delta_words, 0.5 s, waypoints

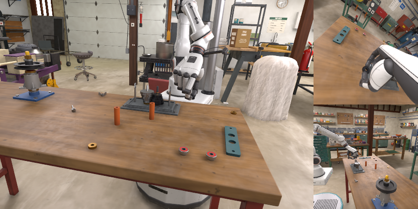R 160 278 831, 0 100 -1, -47 -1 -88, 12, tips 25 43 154, 25 89 156, 9 64 89, -14 59 80, -31 59 73. Base. Camera 334, 2 35 94, 100 -5 0

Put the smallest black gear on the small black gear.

R left 10 up 118 away 2 ccw 11 close 12t501509497i502491496m500500500r499502499l501499500 B500500500
